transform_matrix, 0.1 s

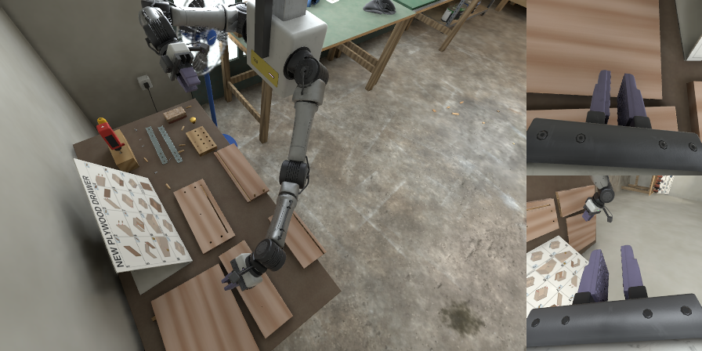R 477 171 1231, -3 90 -43, -28 40 87, 19. L 652 639 861, 80 -10 -59, -14 -99 -3, 13. Base. Camera 664 775 1700, -33 -41 -85, -82 57 5
right matrix: -0.961 -0.276 -0.031 0.477 -0.145 0.403 0.904 0.171 -0.237 0.873 -0.427 1.231; gripper: 0.019
left matrix: 0.582 -0.144 0.800 0.652 -0.106 -0.989 -0.100 0.639 0.806 -0.026 -0.591 0.861; gripper: 0.013
base: 0.000 0.000 0.000

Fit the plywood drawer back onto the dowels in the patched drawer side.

left matrix: 0.488 -0.030 0.872 0.650 -0.023 -1.000 -0.021 0.670 0.872 -0.009 -0.489 0.849; gripper: 0.000
